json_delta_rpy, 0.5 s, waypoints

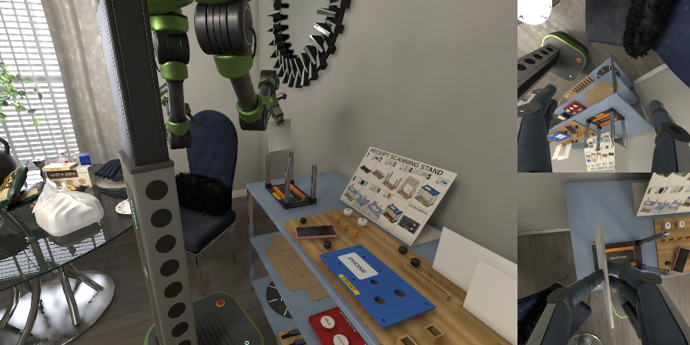R 595 201 371, 26 -22 -94, -30 -94 14, 0, tips 0 -6 144, 12 9 146, -12 9 146. L 242 562 323, 16 -29 -94, 88 48 0, 126, tips 0 75 145, 12 -74 147, -12 -74 147. Base. Camera -252 -845 582, 53 78 -34, 82 -57 -2

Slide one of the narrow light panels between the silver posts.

{"right": {"position": {"x": 0.5, "y": 0.2, "z": -8.9}, "thumb": {"thumb_x": 0.0, "thumb_y": 20.2, "thumb_z": -11.2}, "index": {"index_x": 0.0, "index_y": -19.7, "index_z": -9.9}, "middle": {"middle_x": 0.0, "middle_y": -19.9, "middle_z": -10.0}}, "left": {"rotation": {"roll": 0.1, "pitch": 0.0, "yaw": 0.0}}, "base": {"forward": 0.1, "left": 0.1, "turn_left": 0.0}}
